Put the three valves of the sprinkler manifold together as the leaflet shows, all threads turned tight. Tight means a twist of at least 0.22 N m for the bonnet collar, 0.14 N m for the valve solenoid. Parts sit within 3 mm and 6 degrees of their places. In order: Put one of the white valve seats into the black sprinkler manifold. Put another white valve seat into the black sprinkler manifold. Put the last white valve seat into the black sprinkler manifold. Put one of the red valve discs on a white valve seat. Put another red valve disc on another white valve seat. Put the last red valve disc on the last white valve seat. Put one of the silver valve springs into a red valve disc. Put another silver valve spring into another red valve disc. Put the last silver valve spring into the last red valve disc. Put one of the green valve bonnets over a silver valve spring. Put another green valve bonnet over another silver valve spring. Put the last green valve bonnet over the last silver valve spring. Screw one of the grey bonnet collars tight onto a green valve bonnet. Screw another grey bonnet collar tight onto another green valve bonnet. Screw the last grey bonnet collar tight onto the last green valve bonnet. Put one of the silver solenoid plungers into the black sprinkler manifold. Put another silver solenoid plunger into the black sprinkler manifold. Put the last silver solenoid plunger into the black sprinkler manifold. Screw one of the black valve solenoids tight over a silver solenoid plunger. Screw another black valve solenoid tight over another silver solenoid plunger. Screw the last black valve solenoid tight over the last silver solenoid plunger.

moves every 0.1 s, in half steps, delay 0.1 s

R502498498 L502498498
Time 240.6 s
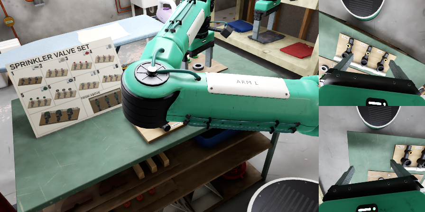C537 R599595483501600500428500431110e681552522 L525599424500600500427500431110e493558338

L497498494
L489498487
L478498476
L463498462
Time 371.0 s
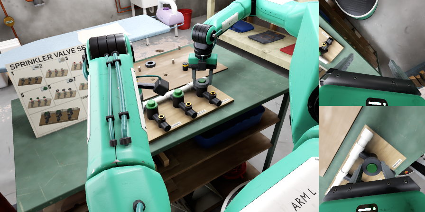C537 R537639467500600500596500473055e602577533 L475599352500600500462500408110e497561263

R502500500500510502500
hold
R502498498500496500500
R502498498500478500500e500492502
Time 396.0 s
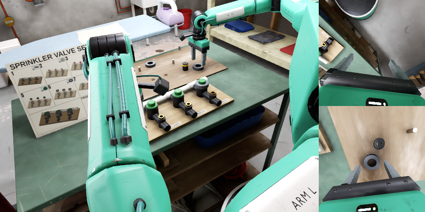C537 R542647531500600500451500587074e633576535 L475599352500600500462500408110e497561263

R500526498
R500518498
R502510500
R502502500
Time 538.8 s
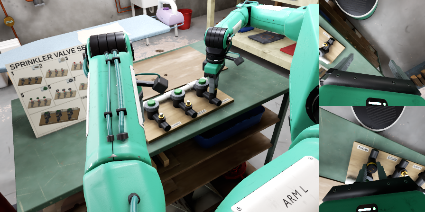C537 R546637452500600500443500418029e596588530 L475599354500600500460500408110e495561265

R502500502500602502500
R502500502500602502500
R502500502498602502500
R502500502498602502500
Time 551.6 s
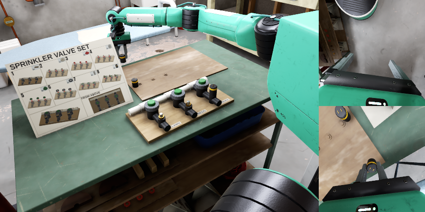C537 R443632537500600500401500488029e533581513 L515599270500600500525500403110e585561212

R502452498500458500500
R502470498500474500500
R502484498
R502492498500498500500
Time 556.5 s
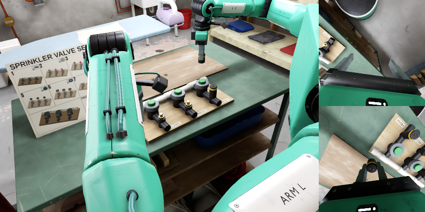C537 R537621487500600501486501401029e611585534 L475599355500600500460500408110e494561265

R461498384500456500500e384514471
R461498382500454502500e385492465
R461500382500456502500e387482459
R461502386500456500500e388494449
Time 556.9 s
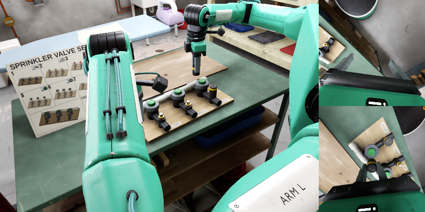C537 R529621464500600500516500401029e592585529 L475599355500600500460500408110e494561265

R464510392498456500500e397508442
R470522411498462500500e420514450
R478530434500468502500
R488528461500476502500
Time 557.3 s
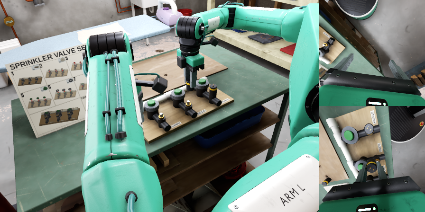C537 R521624441501600500547500411029e570585517 L474599354500600500460500408110e495561265

R496522482500484502500
R501514494
hold
hold
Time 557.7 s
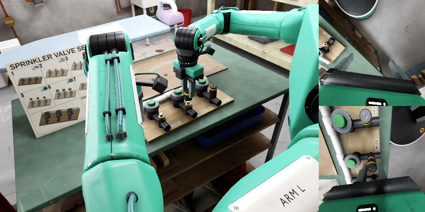C537 R519629435500600500558500418029e565588514 L475599354500600500460500408110e495561265

hold
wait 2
R504498504
R503498506
hold
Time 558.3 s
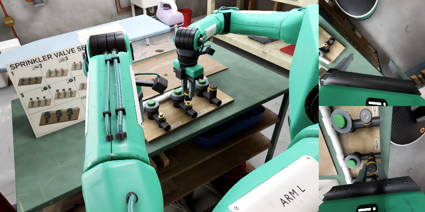C537 R519629436500600500557500418029e566588514 L475599354500600500460500408110e495561265

hold
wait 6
R504502500
R504506500
R502508500
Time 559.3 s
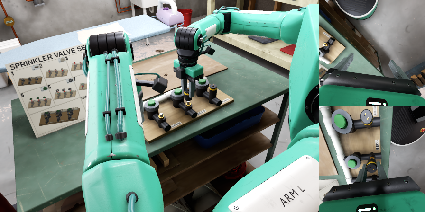C537 R519630436500600500557500418029e566588514 L475599354500600500460500408110e495561265

R502506500
R502506500
R504508500
R504508500
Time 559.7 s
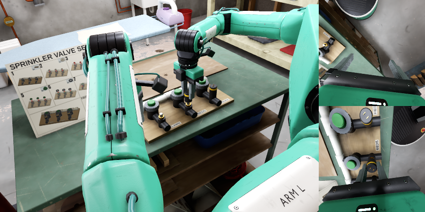C537 R519632436500600500558500418029e567590514 L475599354500600500460500408110e495561265

R502508500
R502508500
R502508500
R502508500
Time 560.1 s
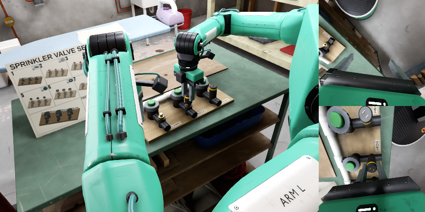C537 R519634436500600500557500418029e567591514 L475599354500600500460500408110e495561265

R502508500
R502508500
R502508500
R502498500
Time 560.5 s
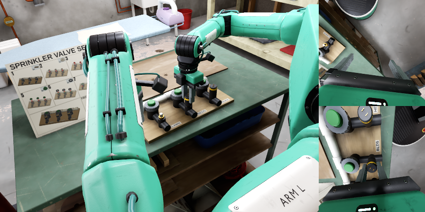C537 R519636436500600500557500418029e567592514 L475599354500600500460500408110e495561265

hold
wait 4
R504498502500522500500
R504500502500546500500
R504500502500572500500
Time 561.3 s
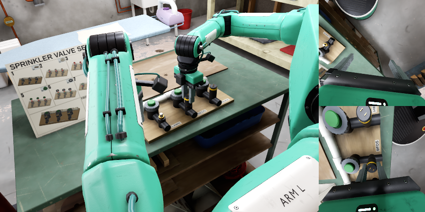C537 R519636436500600500548500412029e567592514 L475599354500600500460500408110e495561265

R504500502498592500500
R504500502498600500500
R504500502498604500500
R504500502498604500500
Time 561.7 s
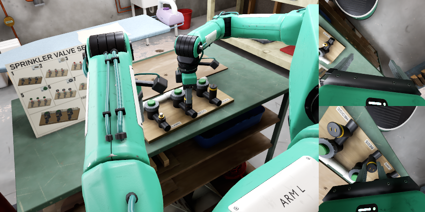C537 R519636436500600500491500400029e567594514 L475599354500600500460500408110e495561265

R504500502498602500500
R504500502498602500500e502494502
R504500502498604500500e500478504
R504500502500604500500
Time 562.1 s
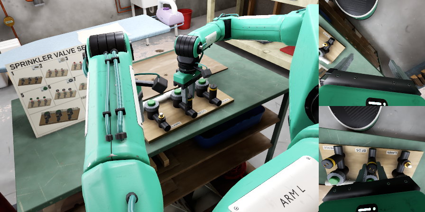C537 R519636436500600500417500444029e567593514 L475599354500600500460500408110e495561265

R504500502500602500500
R504500502498602502500
R504500502500602502500
R504500502500602500500
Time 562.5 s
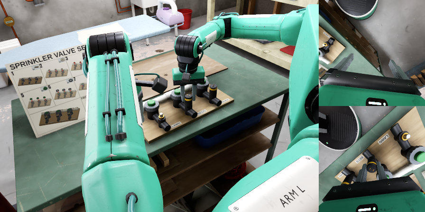C537 R519636436500600500400500509029e568595514 L474599354500600500460500408110e495561265

R504498500500602500500e500494502
R504500500500604500500e499480506
R504500500500604500500
R504500500500602500500
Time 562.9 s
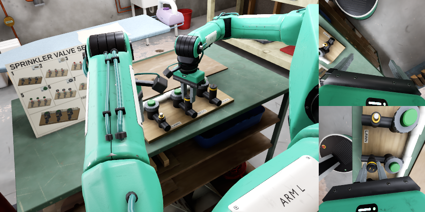C537 R519636436500600500435500576029e567594514 L475599354500600500460500408110e495561265

R504500500500602502500
R504500500500602502500
R504500500498602500500
R504498500498602500500e500482504
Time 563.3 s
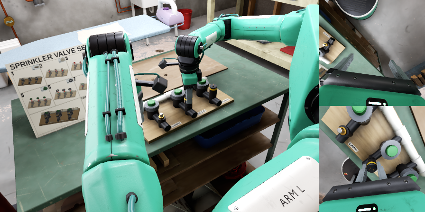C537 R519636436500600500508500600029e568596514 L475599354500600500460500408110e495562265

R504498500498602500500
R504500500498602500500e500496500
R504498500498602500500
R502498500498604500500
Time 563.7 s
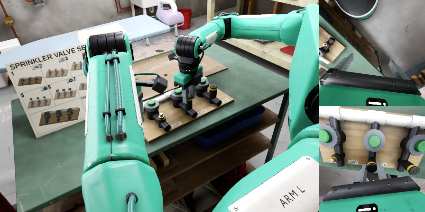C537 R519636436500600500582500558029e567595514 L474599354500600500460500408110e495561265

R502498500498600500500
R502498500498580500500
R504500500500558500510
R504500500500532500500
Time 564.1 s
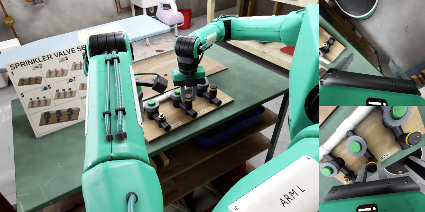C537 R519636436500600500600500495030e567597513 L475599354500600500460500408110e495561265

R502498500
hold
R502498502500496502500
R502500500500478502500
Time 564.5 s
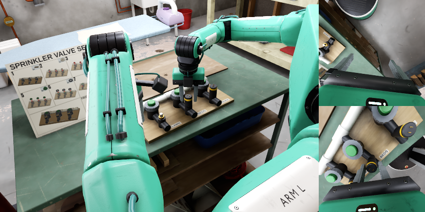C537 R519636436500600500599500486039e567598513 L475599354500600500460500408110e495561265

R502500500500454500500
R502498500500426500500
R504498500500406500500
R504498500500398500500
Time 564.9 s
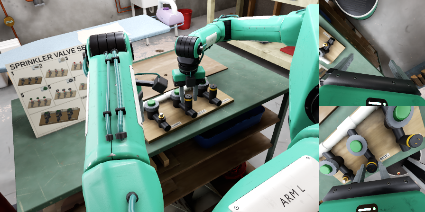C537 R519636436500600500598500520039e567597513 L475599354500600500460500408110e495561265

R502498502500396500500e500482504
R502498502502394500500
R502498500502394500500
R502498500500396500500
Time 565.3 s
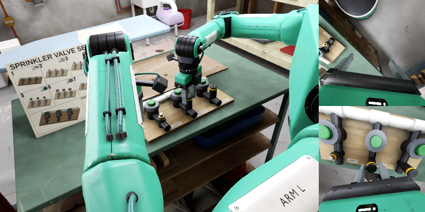C537 R519636436500600501546499589039e567593514 L475599354500600500460500408110e495561265

R502498502500396500500
R502498502500396500500
R502498500500396500500
R502498500500396500500
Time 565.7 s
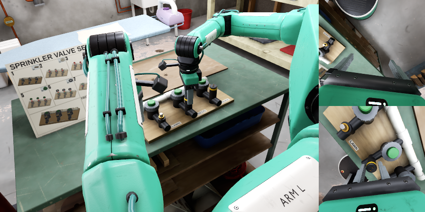C537 R519636436500600500469500595039e567591515 L475599354500600500460500408110e495561265

R502498500500396500500
R502500500500396500500e500488502
R502500500500396500500
R502498500500396500500
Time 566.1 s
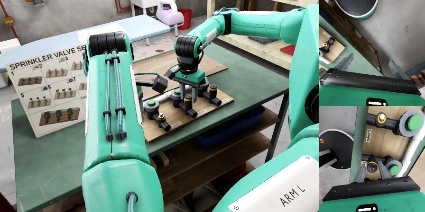C537 R519636436500600500415500553039e567589515 L475599354500600500460500408110e495561265

R502498502500396500500
R502498502500396500500
R502498500500396500500
R502498500500396500500
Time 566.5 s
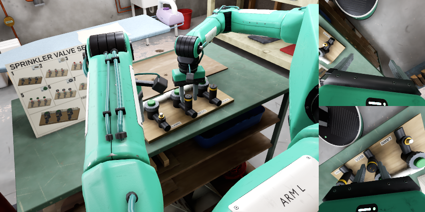C537 R519636436500600500403500477039e567587515 L475599354500600500460500408110e495561265

R502498500500394500500
R502498500500394500500e498488500
R502498500500400500500
R502498500500418500500
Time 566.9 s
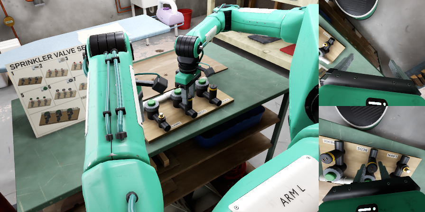C537 R519636436500600500449500414039e567585515 L475599354500600500460500408110e495561265

R502500500500442500500
R502500500500470502500
R502498500500490502500
hold
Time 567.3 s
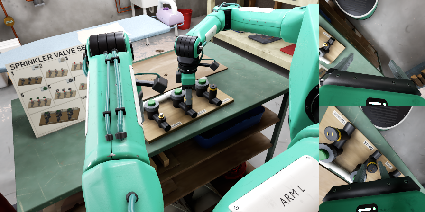C537 R519636436500600500493500400039e567584516 L475599354500600500460500408110e495561265

R502498500500500500482
hold
hold
hold
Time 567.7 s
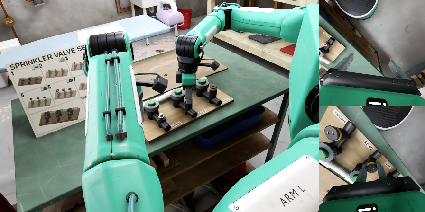C537 R519636436500600500494500400029e567584516 L475599354500600500460500408110e495561265

hold
hold
R502498502500522500490
R502500502500548500500
R502500502500574500500
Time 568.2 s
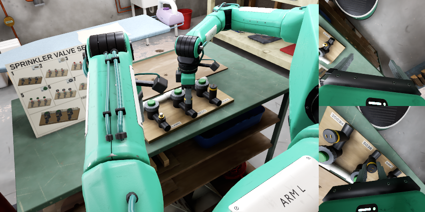C537 R519636436500600500477500403029e567585516 L475599354500600500460500408110e495561265

R502500502500596500500
R502500502500604500500e498504498
R502500502500606500500
R502500502498606500500
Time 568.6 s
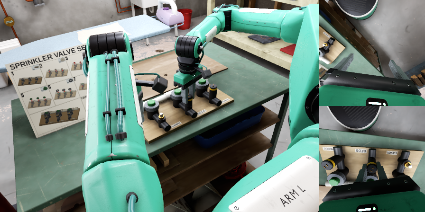C537 R519636436500600500423500437029e567586515 L475599354500600500460500408110e495561265

R502500502498606500500
R502500502498606500500
R502500502500606500500
R502500502500606500500
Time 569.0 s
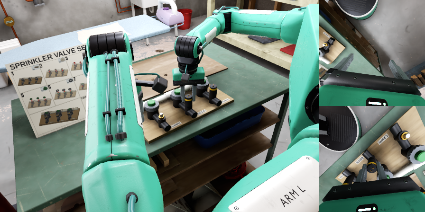C537 R519636436501600500402500522029e567588515 L475599354500600500460500408110e495561265

R504500502500606502500e502506500
R504500502500604502500
R504500502500604500500
R504500502500604500500
